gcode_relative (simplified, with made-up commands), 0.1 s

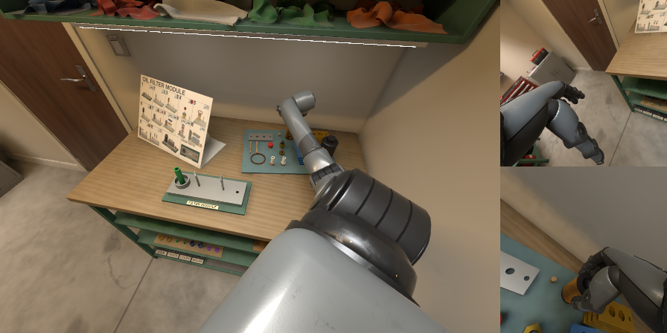R 459 -753 71, 1 0 -100, 53 -85 0, 40, tips 17 17 124, 26 75 125, 6 72 125, -13 40 67. L 542 272 254, 0 0 -100, -100 0 0, 96, tips 17 13 122, 29 -106 123, 6 -107 125, -18 -107 121. Base. Head -48 48. Camera 103 -59 624, 45 -50 -74, -74 -67 0

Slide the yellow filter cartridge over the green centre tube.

T1 G91 G1 X-0.3 Y0.3 Z0.3 A0.0 B0.0 C0.0 S38.4
T1 M100 (thumb) 0.1 -2.3 0.0
T1 M100 (index) -0.2 -1.9 0.0
